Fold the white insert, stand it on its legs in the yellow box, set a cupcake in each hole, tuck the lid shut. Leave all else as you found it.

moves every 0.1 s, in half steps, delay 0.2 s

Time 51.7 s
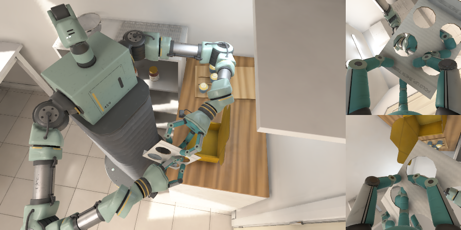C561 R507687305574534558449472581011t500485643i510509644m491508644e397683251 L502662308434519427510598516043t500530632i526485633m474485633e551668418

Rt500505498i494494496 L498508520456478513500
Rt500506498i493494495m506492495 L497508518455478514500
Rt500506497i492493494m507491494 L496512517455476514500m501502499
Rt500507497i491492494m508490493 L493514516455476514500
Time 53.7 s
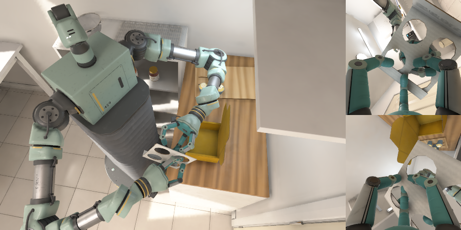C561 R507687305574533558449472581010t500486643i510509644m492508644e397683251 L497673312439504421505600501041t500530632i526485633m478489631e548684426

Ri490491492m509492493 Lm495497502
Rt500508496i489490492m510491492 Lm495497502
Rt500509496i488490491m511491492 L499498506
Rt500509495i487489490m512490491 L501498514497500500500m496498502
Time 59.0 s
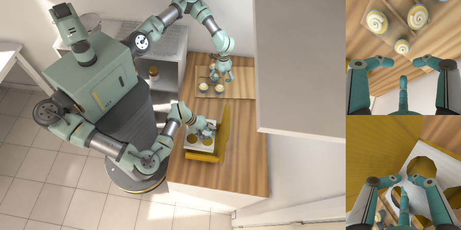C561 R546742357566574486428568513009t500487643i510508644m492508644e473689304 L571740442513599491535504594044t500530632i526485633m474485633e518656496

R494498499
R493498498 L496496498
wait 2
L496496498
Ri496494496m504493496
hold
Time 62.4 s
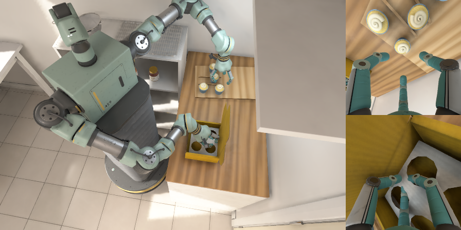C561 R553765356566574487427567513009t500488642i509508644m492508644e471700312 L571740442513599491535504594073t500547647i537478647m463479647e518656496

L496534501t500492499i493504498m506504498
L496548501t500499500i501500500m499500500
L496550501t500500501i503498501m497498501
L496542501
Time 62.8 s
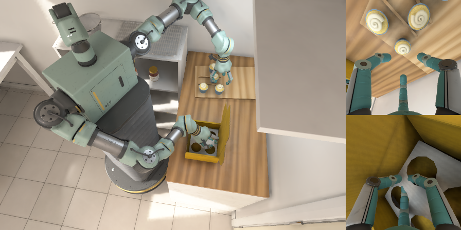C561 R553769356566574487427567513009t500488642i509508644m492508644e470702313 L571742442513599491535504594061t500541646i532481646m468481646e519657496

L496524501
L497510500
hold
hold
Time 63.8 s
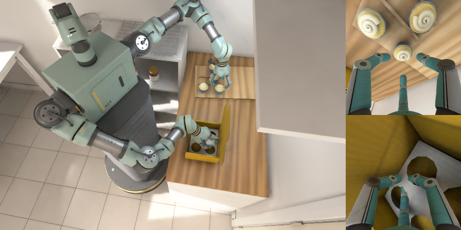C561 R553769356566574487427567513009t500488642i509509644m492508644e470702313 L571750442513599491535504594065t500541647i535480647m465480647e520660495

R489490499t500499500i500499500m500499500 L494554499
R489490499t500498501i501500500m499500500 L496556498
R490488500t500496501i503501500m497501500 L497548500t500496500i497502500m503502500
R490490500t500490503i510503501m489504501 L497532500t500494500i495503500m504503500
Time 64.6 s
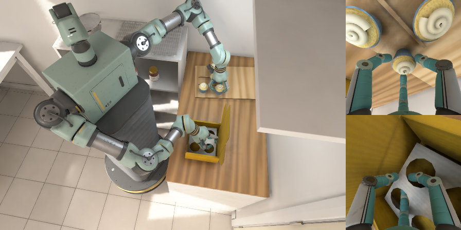C561 R551767356566574487427567513027t500478645i518512645m483512645e470702311 L570762442513599490535504594056t500536647i531482647m468482647e523665492

Lt500497499i496502499m504502499
Rm498501500 L497498500t500494498i494503498m507504498
Rt500499500
Rm499500500
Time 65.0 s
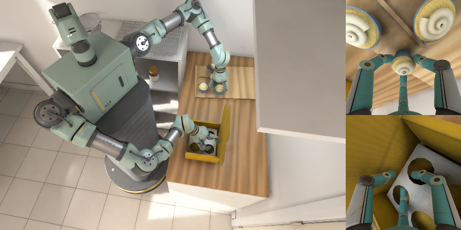C561 R551766356566574488427567513042t500471646i525515647m475515646e470701310 L570762442513599491535504594051t500533647i529483647m470483647e523666492

Ri501500500
Li495504498
R497496500
R496488498
R494478499
R488462502
R481450502
R474432503
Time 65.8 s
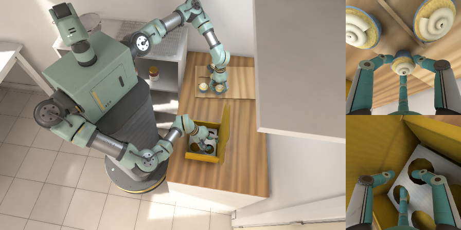C561 R551765355566574488427567513044t500470646i526515647m474515646e470701309 L570762442513599490535504594050t500533647i528484647m471483647e523666492

R468414505
R463394505
R459378497498500501500t500503500i497498500m502499500
R450384471497496505500t500504500i496498500m504498500
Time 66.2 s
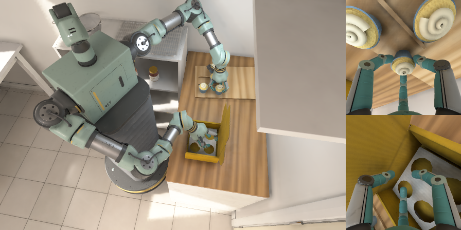C561 R548757356566574488427567513044t500470646i526515647m474515646e470697306 L570762442513599490535504594049t500533647i528484646m471483647e523666492

R442398439490490510500t500501500i498499499m501499500
R434420410487486516500t500504499i494497498m505497498
R428434391486484517500t500501500i498499500m501499500
R428444383485482520500t500504499i495497499m505497499
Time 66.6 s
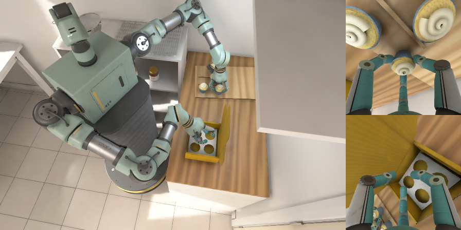C561 R541740353565575488425566511038t500473646i523513647m477514646e470687298 L570762442513599490535504594049t500532647i528484646m472483647e523666492

R427446379484482521500t500500501i501501501m500500501e436430400 Lm504504499
R426448382484480521500t500502500i498499500m502499500
R425448380484482521500t500499501i502501501m498501501
R425448380484482521500
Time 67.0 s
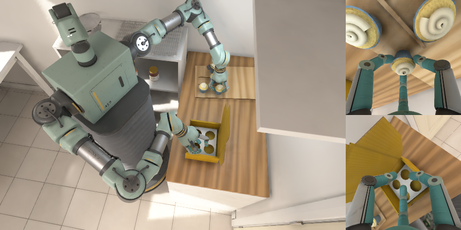C561 R530730336558580487419559498030t500476646i519511646m480512646e463675281 L570762442513599491535504594049t500532647i528484646m472483647e523666492

R427448379482482520500
R428450381484482521500
R428450381484480521500
R428450381484482521500
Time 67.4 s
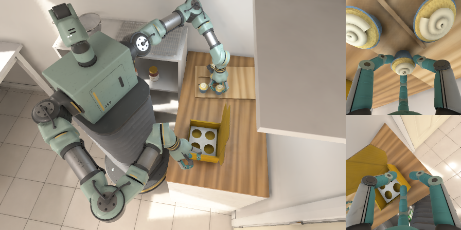C561 R519723317551585485414549485033t500475647i521512647m479512646e450665267 L570762442513599490535504594049t500532647i528484646m471484647e523666492

R428448381485482520500
R431452388486482517500
R438456399487484516500
R450466420489488515500
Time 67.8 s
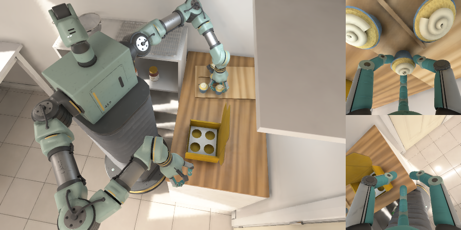C561 R509716298543589483411537472033t500475647i521512647m478512647e434656258 L570762442513599491535504594049t500532647i528484646m471484647e523666492

R463474442490492510500
R476484465
hold
R492496494498498501500
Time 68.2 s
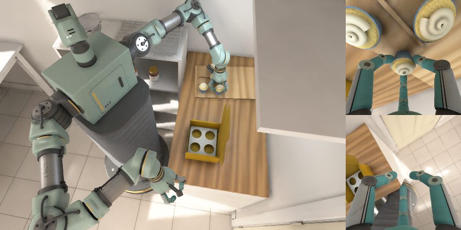C561 R500710284537591480411529464033t500475647i521512647m478512647e422651253 L570762442513599491535504594049t500532647i528484646m471484647e523666492

hold
hold
R497498500
L497496500
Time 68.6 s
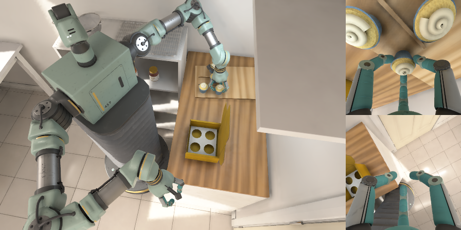C561 R499709282536591479411527462033t500475647i521512647m478512647e420650252 L570762442513599490535504594048t500532647i528484646m471484647e523666492

L497486500
L497472500
L497442500
L496414498
L487394485500502500500
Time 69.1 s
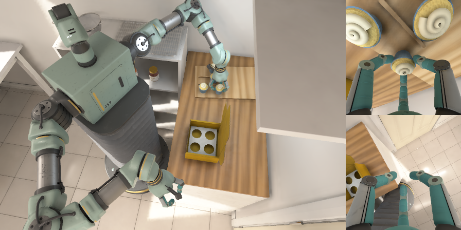C561 R499709282536591479411527462033t500475647i521512647m478512647e420650252 L570760442513599490535504594048t500532647i528484646m471484647e522665492

L474390465500504500500t500496499i497503499m505503498
L451414434500506500500
L434444407500508500500
L425472386500510500500
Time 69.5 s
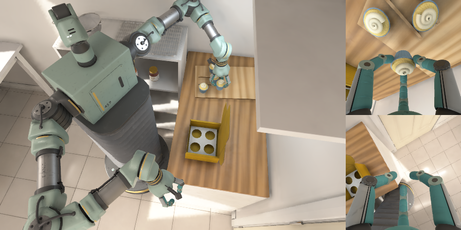C561 R499709282536591479411527462033t500475647i521512647m478512647e420650252 L569745439513599490536504593048t500532647i528484646m472484647e520659495

L426486372500512500500
L434492363500512500500
L445494357499512498500
L458494354499510498500
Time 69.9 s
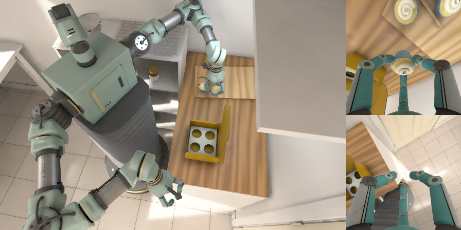C561 R499709282536591479411527462033t500475647i521512647m478512647e420650252 L558741422512599490541504591048t500532647i528484646m472484646e523663492

L466494352499510498500
L474494348500510500500e570574365
L475496347500512500500
L478496347500512500500
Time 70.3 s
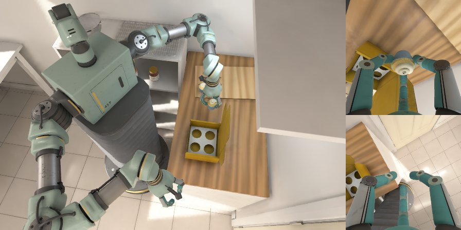C561 R499709282536591479411527462033t500475647i521512647m478512647e420650253 L552741400512599489546504589048t500532647i528484646m472484646e533677478

L478496347500512500500
L479494349499512498500
L479494349499510498500
L479494357499510498500
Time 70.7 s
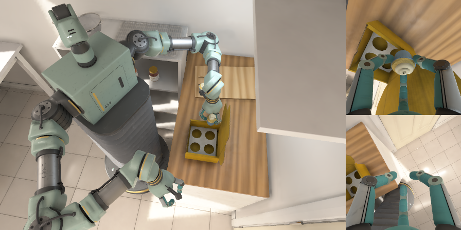C561 R499709282536591479411527462033t500475647i521512647m478512647e421650253 L549741376511599488551505586048t500532647i528484646m472484646e543686456

L480496369499510498500
L485496396
L489496426499506498500
L493496457
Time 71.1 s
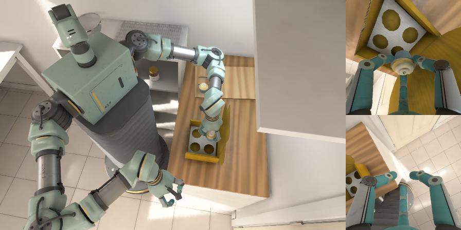C561 R499709282536591479411527462033t500475647i521512647m478512647e420650253 L546741354510599488556504583048t500532647i528484646m472484646e547689433

hold
hold
L497496500500500500500
hold
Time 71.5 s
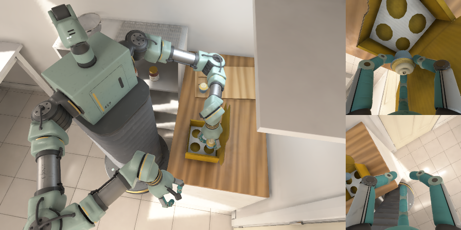C561 R499709282536591479412527462033t500475647i521512647m478512647e420650252 L545740346511599487558504582048t500532647i528484646m472484646e547690424

hold
L498510501
L500524503
L501548504e483542501
L501566504e477554501
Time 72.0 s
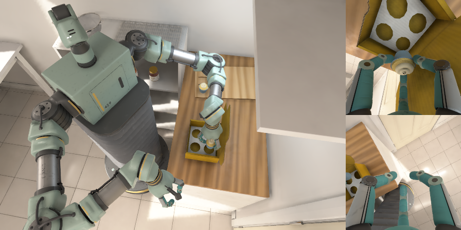C561 R499709282536591479411527462033t500475647i521512647m478512647e420650252 L545741346511599487558504582048t500532647i528484646m472484646e547690423

L500578503
L498578501
L497570503
L497558503
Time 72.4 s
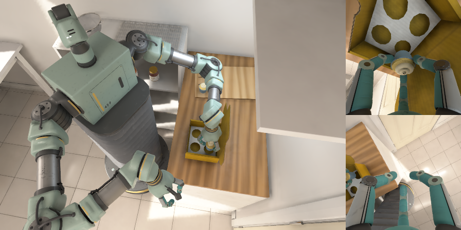C561 R499709282536591479411527462033t500475647i521512647m478512647e420650252 L546750346510599487558504582048t500532647i528484646m472484646e544697424

L497548503
L498536501
L501524502
L506512501
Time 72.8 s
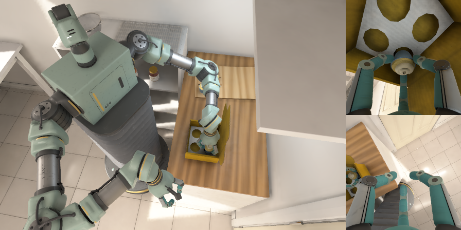C561 R499709282536591479411527462033t500475647i521512647m478512647e420650252 L546760346511599487558504582048t500532647i528484646m472484646e541703424

L503506500
L503504500t500497499i497502499m503502499
Lt500499500i499501500m501501500
Lt500501500i501500500m499500500
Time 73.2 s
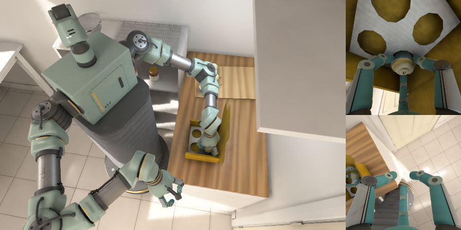C561 R499709282536591479411527462033t500475647i521512647m478512647e420650252 L546764346511599487558504582048t500532647i528484646m472484646e540705424

Lt500502500i502499500m498499500
Lt500503500i503498500m497498500
Lt500503500m497498500
Li502499500m498499500
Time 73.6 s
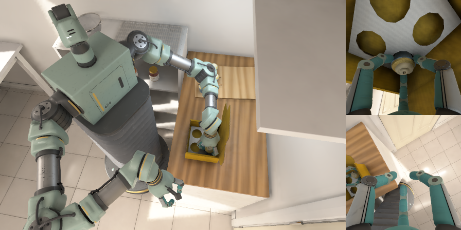C561 R499709282536591479411527462033t500475647i521512647m478512647e420650252 L547764346511599487558504582051t500534647i529484647m471484646e540705424

Li502499500
hold
hold
hold
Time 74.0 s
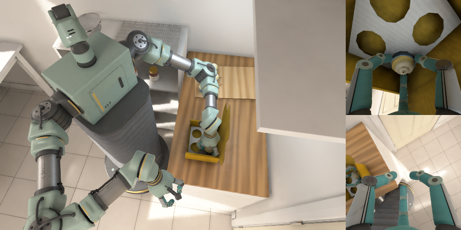C561 R499709282536591479411527462033t500475647i521512647m478512647e420650252 L547764346511599487558504582057t500537647i532482646m469482646e540705424

hold
hold
L500498503
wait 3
L497486503
L497472503
L498450501
L497430503t500504500i503498500m497498500
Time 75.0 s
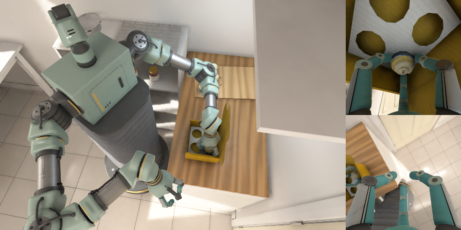C561 R499709282536591479411527462033t500475647i521512647m478512647e420650252 L547764346511599487558504582057t500537647i532482646m469482646e540705425

L494406508m496497500
L485388520499496498500
L470394548496488495500
L456414582496480493500
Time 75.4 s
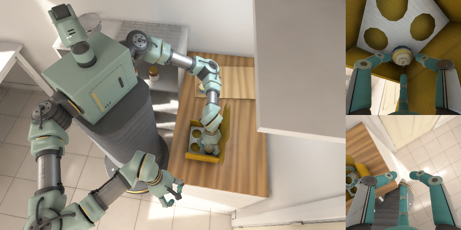C561 R499709282536591479411527462033t500475647i521512647m478512647e420650252 L547755347511599487558504582062t500540647i534481646m466481646e543700425

L459444617498472494500e508458592
L472466637502470496500e499466612
L488484647504468499500
L499494651508468501500
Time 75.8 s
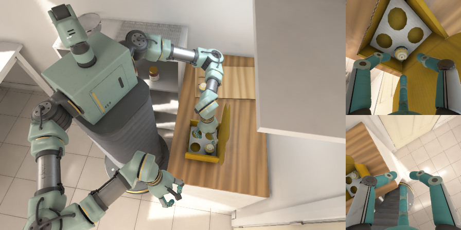C561 R499709281536591479412527462033t500475647i521512647m478512647e420650252 L542741356515598486551504586065t500541647i535480646m465480646e546690433

L507500650510468502500
L509502650511468504500
L511502652511468504500
L511500652511468504500
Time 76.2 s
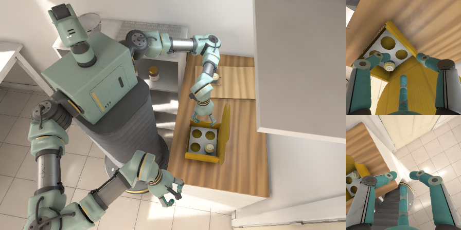C561 R499709282536591479412527462033t500475647i521512647m478512647e420650252 L541739379517598492535502594065t500541647i535480646m465480646e544685453

L511502652511470504500
L509502650510470502500
L509502650510470502500
L512500650510468502500
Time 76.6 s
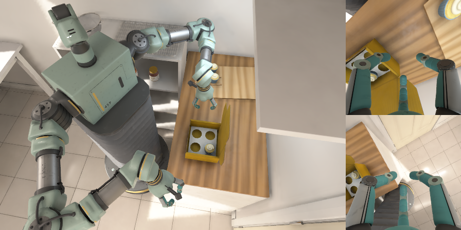C561 R499709282536591479411527462033t500475647i521512647m478512647e420650252 L543740403516599500519497598065t500541647i535480646m465480646e537677473

L512502650511468504500
L511508646511468507500
L509524627510468510500
L507540600510470512500
